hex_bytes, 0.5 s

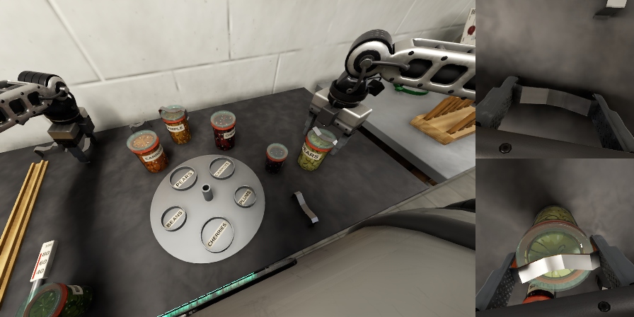R 227 317 318, 1 100 1, 57 0 -82, 81. L -493 398 360, -20 98 -4, -22 -1 98, 81. Base. Head -20 52. Camera 424, 0 78 62, 100 0 0

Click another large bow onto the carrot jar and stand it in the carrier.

8048026C58157F88025A98008008008008008005A9800800800800800
